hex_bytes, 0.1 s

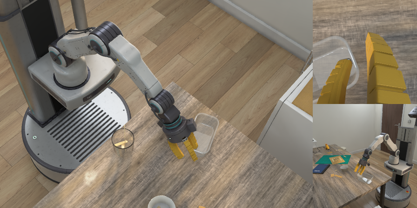R 165 1299 611, 45 81 -38, -53 -10 -84, 47. Camera 1352, 3 85 53, 100 -4 0

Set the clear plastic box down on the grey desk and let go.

8118547247EA80181D8A5
